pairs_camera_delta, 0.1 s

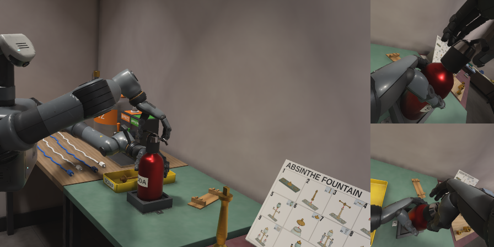R -117 45 1552, -8 97 25, 100 7 6, 63, tips 2 4 121, 27 83 125, 6 83 125, -17 92 121. L -123 161 1560, 12 53 -84, -99 -3 -15, 87, tips 17 6 124, 28 -97 124, 6 -97 125, -17 -97 122. Base. Camera 681, 7 -97 -24

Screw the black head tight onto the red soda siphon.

R: position x=+4 y=+1 z=-6 rotation rx=-1.7 ry=+8.7 rz=+2.0 grip=-15 thumb thumb_x=+15 thumb_y=+6 thumb_z=+3 index index_x=+0 index_y=-1 index_z=+0 middle middle_x=+0 middle_y=+0 middle_z=+0 ring ring_x=+0 ring_y=-1 ring_z=+0 | L: position x=+0 y=+0 z=+1 rotation rx=+0.1 ry=-0.6 rz=+0.2 grip=-15 thumb thumb_x=+1 thumb_y=-35 thumb_z=+2 index index_x=+1 index_y=+22 index_z=+1 middle middle_x=-1 middle_y=+16 middle_z=-1 ring ring_x=-2 ring_y=+7 ring_z=+1 | base forward=+0 left=+0 turn_left=+0.0
